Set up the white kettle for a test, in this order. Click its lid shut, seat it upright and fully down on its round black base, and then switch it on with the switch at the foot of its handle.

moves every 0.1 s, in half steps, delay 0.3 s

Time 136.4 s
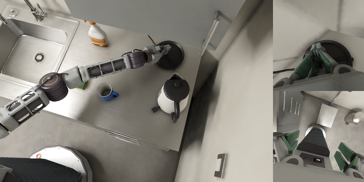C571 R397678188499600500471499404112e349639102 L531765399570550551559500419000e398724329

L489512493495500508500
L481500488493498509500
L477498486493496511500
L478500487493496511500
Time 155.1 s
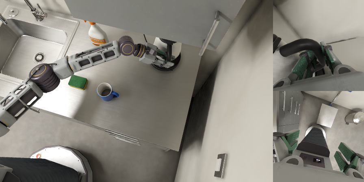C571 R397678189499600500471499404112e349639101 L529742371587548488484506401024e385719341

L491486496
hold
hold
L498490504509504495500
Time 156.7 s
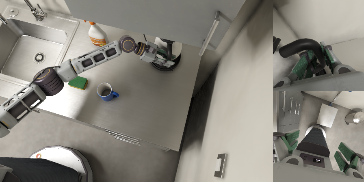C571 R397678189499600500471499404112e349639101 L531744373589543483479504402024e389722337

L503490493
L503492493
L500496496509500499500
L498494497
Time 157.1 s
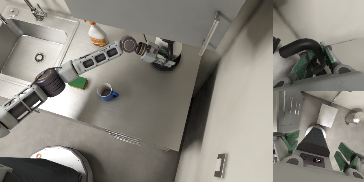C571 R397678189499600499471499404112e349639101 L532744373589543483479504402024e391721335

L495496496
L493496497
L492498498
L491498496
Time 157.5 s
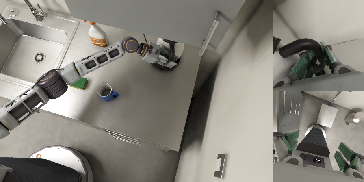C571 R397678189499600500471499404112e349639101 L534746373589543482479503402024e394721333

L491502496
L493504497
L493490497510500501500
L493488497508500502500
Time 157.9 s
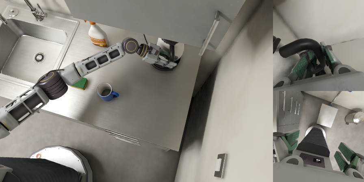C571 R397678189499600500471499404112e349639101 L534747373589542483479504402024e393723333

hold
hold
hold
hold
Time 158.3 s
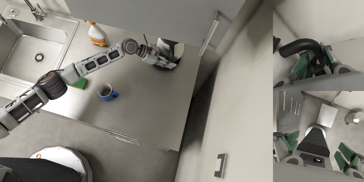C571 R397678189499600500471499404112e349639101 L534747373589542483479505402024e393722333

L495490499504500502500
L496492500501498502500
L500494496501492502500
L503496493501488502500
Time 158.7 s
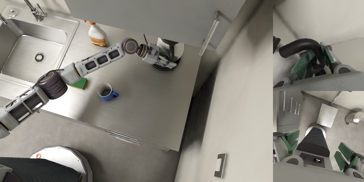C571 R397678189499600500471499404112e349639101 L534747373589542483479504402024e394722333

L507494491500486500500
L508494490500484500500
L510494489502482499500
L508494490502482499500
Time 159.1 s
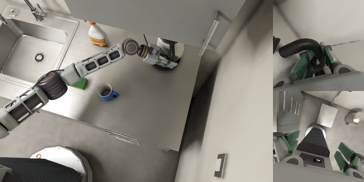C571 R397678188499600500471499404112e349639101 L535746373590542487486501401024e393723333

L509494492500484500500
L508494493499486498500
L501494495502492499500
hold
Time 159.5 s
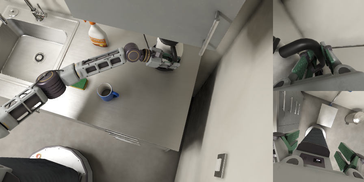C571 R397678189499600500471499404112e349639101 L538746371591542500500500400023e391723334

hold
hold
L497494495500496500500
L500494496498494501500
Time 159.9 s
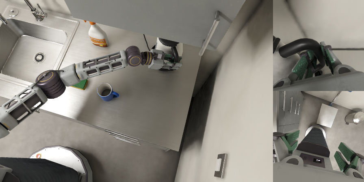C571 R397678189499600500471499404112e349639101 L540746371591541504505499400023e391723335

L501494495498492501500
L501494495500490500500
L501494495500488500500
L500494496498488501500
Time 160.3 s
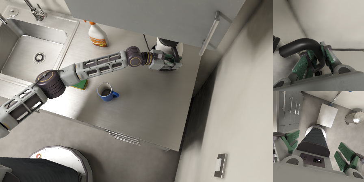C571 R397678189499600500471499404112e349639101 L540746371591542506508498400023e392722334

L500494496498490501500
L498494497498492501500
L498496497498494501500
L498496497498494501500
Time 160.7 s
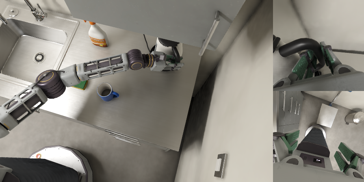C571 R397678189499600500471499404112e349639101 L541746370590542513516497401023e392722334

hold
hold
hold
L490496494498504501500
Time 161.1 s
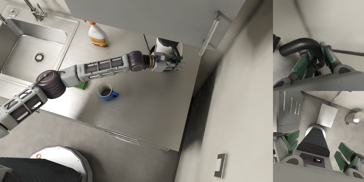C571 R397678189499600500471499404112e349639101 L542745370589542517520497402023e392722334

L483496491498508501500
L476498491498512504500
L473498490498512504500
L473498490498512504500
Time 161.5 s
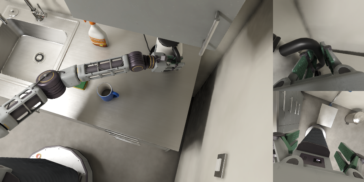C571 R397678188499600500471499404112e349639101 L541745370589542514518496402023e391722335

L474498492499512503500
L475498494499512505500
L477498493499510505500
L480498493498508504500
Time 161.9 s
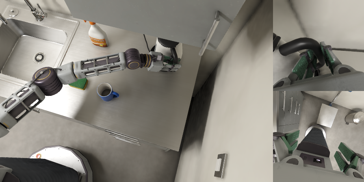C571 R397678189499600500471499404112e349639101 L537745368590543506508496400023e387721339

L484498496498506504500
L489498497e513502490
Le515502491
Le515502491
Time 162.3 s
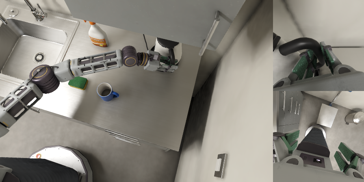C571 R397678189499600500471499404112e349639101 L534745367590544499501495400023e384720340

Le515502491
Le515502491
Le514502492
Le514504492
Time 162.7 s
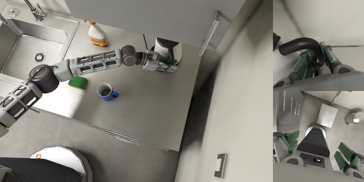C571 R397678188499600500471499404112e349639101 L533746367590544498500496400023e384720340

L495494499e515500494
L493492500e514500496
L486494499500506504500e509500499
L476496498501512506500e504500502
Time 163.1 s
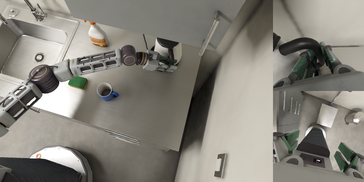C571 R397678189499600500471499404112e349638101 L533745367590545498500495400023e384720340

L468496498502514508500e502498503
L468496498502514508500e504498502
L469496500502514508500e507498500
L469496500502514508500e509498499
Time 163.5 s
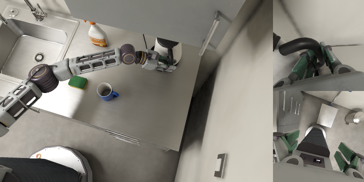C571 R397678189499600500471499404112e349638101 L531746367589545493494496400023e382720341

L472496500502512508500e512498497
Re504506507 L479496501504510507500e512498497
L483494499501506506500e515498498
L486492499502504503500e514502496
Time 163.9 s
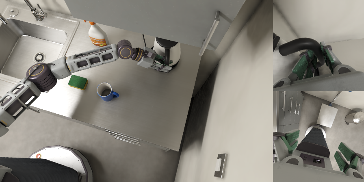C571 R397678189499600500471499404112e349637101 L526746367586549483483497402023e381719342

Le510502494
Re506508506 Le511502496
Re504510507 Le511500496
Re501510509 Le511500498
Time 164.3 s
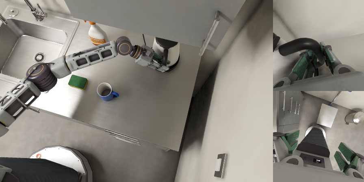C571 R397678189499600500471499404112e349637101 L524746367583552479478496403023e381719342

hold
hold
L493494500502500499500
L493494497
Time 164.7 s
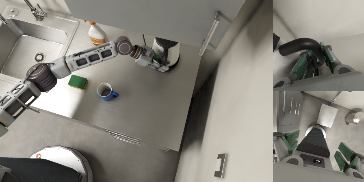C571 R397678188499600500471499404112e350638101 L524746367583552479478496403023e381719342

L492494495499500503500
L493494492
L492496491498500501500
L492496491498500501500
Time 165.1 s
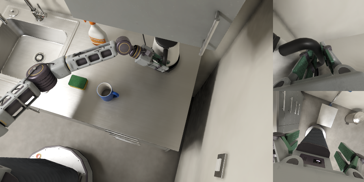C571 R397678189499600500471499404112e350638101 L523746367583551479478495403023e381719342

L492496491498500501500
L493496492498500501500
hold
hold
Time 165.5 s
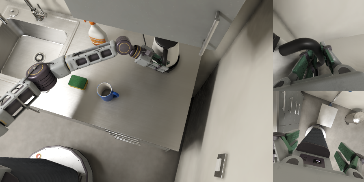C571 R397678189499600500471499404112e350638101 L523746367583552478478494403023e381719342

L493496492
L492494491497500502500
L491494489
L490494487
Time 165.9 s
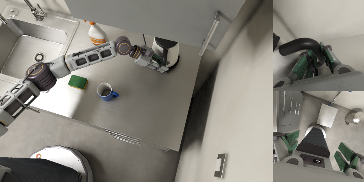C571 R397678189499600500471499404112e350638101 L523746367583552478478494403023e381719342

L491496489
L493498492
L495500496
L496502498
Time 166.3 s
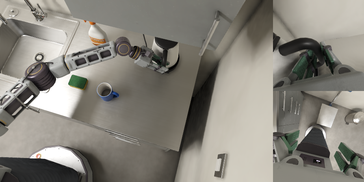C571 R397678189499600500471499404112e350638101 L523746366583552478478493403023e380719343

hold
hold
hold
L498500504501500502500
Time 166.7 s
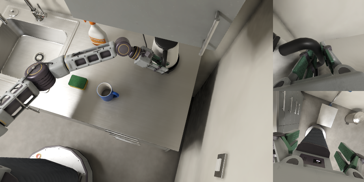C571 R396678188499600500471499404112e350638101 L523746365583552478478493403023e380719342

L499500510504500502500
L503500517505500501500
L504500519
L505500520
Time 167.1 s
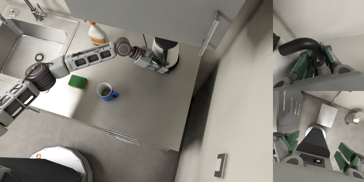C571 R397678188499600500471499404112e350638101 L523746366583552478478494403023e381719342

L504500519
L500500512503500501500
L497500507501500502500
hold
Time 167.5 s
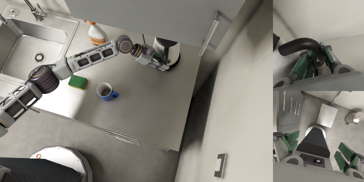C571 R397678188499600500471499404112e350638101 L525746370583552478478494403023e386720338

hold
hold
L493500497498500501500
L493498492497498502500
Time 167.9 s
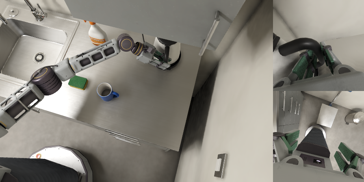C571 R397678188499600500471499404112e350638101 L525746371583552478478494403023e387720338

L497498490495492503500
L502498487498486504500
L503498486498484504500
L503498486498486504500
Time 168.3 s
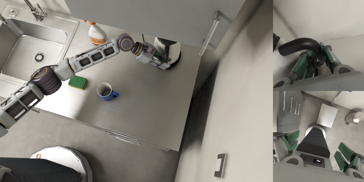C571 R397678189499600500471499404112e350638101 L525746371583552479479493402023e386720339

L505498488498488504500
L501498490498490504500
L498498492497496502500
L492498495496504500500
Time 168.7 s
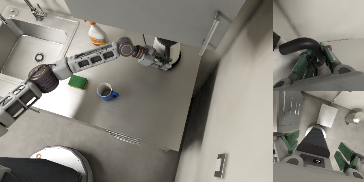C571 R397678188499600500471499404112e350638101 L527746369585552488490494401023e384719341

hold
hold
hold
L497504495487502501524
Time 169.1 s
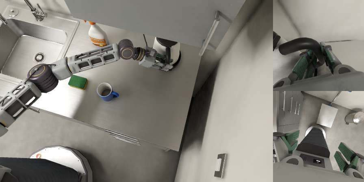C571 R397678188499600500471499404112e350638101 L528746369585552489491494401023e383719341

hold
hold
hold
hold
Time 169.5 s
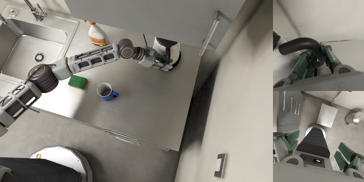C571 R397678188499600500471499404112e350638101 L528747368584552486491489401033e385720339

hold
L488492500
L478488502
L468484505
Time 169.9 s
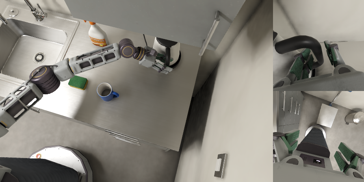C571 R397678189499600500471499404112e350638101 L528747368584552485490488401047e385720339

L467482503
L469484502500500500500e475476520
L473486502
L475488501
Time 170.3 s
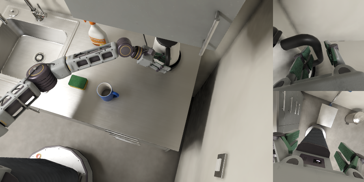C571 R397678189499600500471499404112e350638101 L524746369584552486491488401047e379717344

L479490501
L480490502501500502500
L480490502
L479490501500498500497
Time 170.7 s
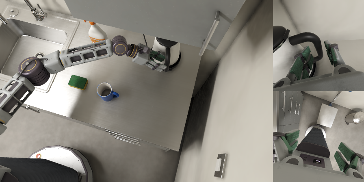C571 R397678188499600500471499404112e350638101 L519744370584552486491488401047e374712347

L477490500
L476490503501500502493
L471494506502498503500e486518504
L466500513501496506482e482530501
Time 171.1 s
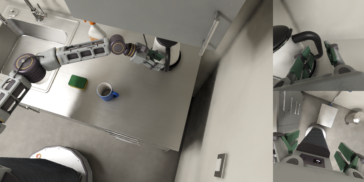C571 R397678189499600500471499404112e350638101 L517742371584552487492488401044e371708349

L458516527504490511500
L454528539507486516478
L453538542509486518500
L459542541507486519488
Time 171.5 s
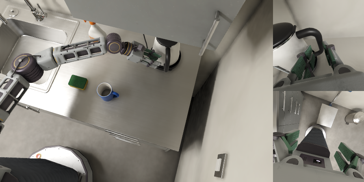C571 R397678188499600500471499404112e350638101 L511743374582556490495489401022e366713350

L475546529506490515500
L490544515505494509500
L498540504
L502530499
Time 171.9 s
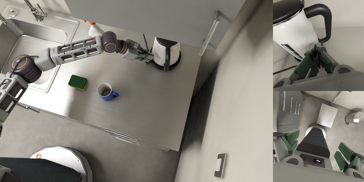C571 R397678189499600500471499404112e350638101 L503752384575567501506495400000e364714350

L499514498
hold
hold
hold
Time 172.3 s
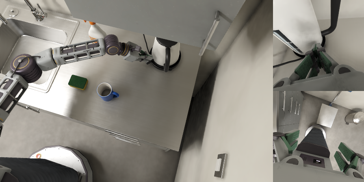C571 R397678189499600500471499404112e350638101 L504761385573568503508496400000e366713350

hold
hold
L495496496
L494496494
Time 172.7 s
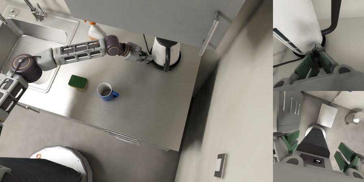C571 R397678189499600500471499404112e350638101 L503761385573568503508496400000e366713350

hold
hold
hold
L497502499503500498500
L500508504507502496500e509488499
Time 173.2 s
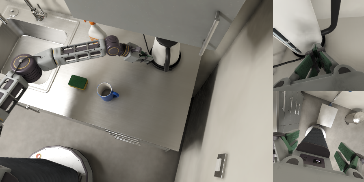C571 R397678189499600500471499404112e350638101 L503762385573568503508496400000e366713350

L500512504
L497512502
L495510496502500499500
L493512497
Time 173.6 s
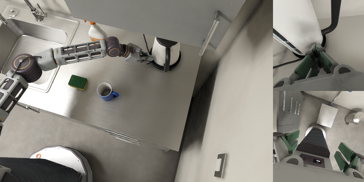C571 R397678189499600500471499404112e350638101 L504764386574567505507499400000e367712350

hold
L493500497
hold
hold
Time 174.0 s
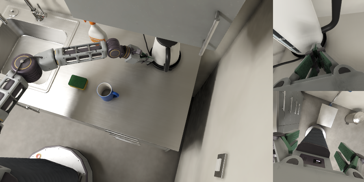C571 R397678188499600500471499404112e350638101 L504767386574567505507500400000e367712350

L490478494
L483462494500500500517e485518502
L475452494e477536500
L467450496500500500540e474538499
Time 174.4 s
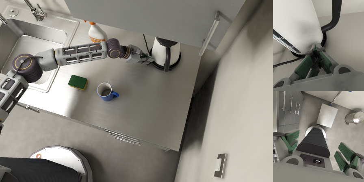C571 R397678189499600500471499404112e350638101 L504766386574567505507500400000e366712350

L463444496500502500532
L459440494500502500540
L455438492500500500531
L454436493500500500540
